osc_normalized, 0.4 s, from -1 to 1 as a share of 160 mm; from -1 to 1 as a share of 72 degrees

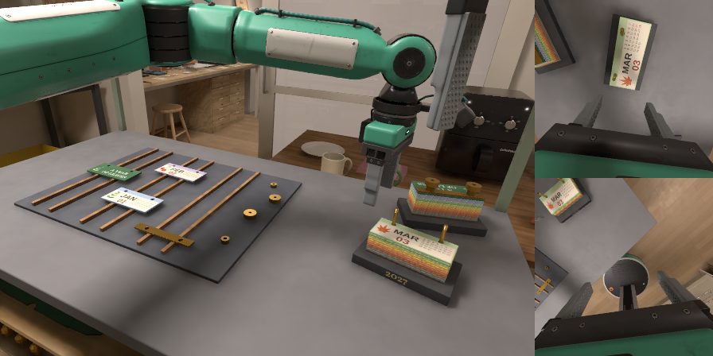R 497 -61 334, 0 0 -100, 0 -100 0, 110. L 697 190 137, 1 0 -100, -93 -37 -1, 72. Base. Camera 269 -131 387, 48 76 -43, 86 -51 4

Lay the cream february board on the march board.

[-0.001, 0.007, 0.001, 0.000, 0.000, 0.000, -1.00, -0.276, 0.627, 0.000, 0.002, 0.002, 0.032, -0.31, 0.000, 0.000, 0.000]
